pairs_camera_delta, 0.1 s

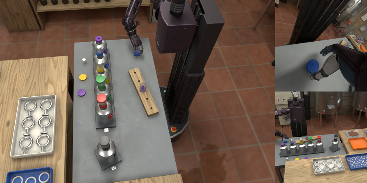R -2 -298 1593, -4 52 85, 60 69 -40, 70, tips 13 -2 105, 20 81 106, 6 81 106, -8 34 55, -18 33 50. Base. Camera 1250, 4 -53 -85

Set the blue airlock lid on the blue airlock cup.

position x=+0 y=+4 z=+5 grip=-2 thumb thumb_x=+0 thumb_y=+2 thumb_z=+0 index index_x=+0 index_y=-2 index_z=+0 middle middle_x=+0 middle_y=-2 middle_z=+0 ring ring_x=+0 ring_y=+0 ring_z=-1 little little_x=+0 little_y=+0 little_z=+0 | base forward=+0 left=+0 turn_left=+0.0
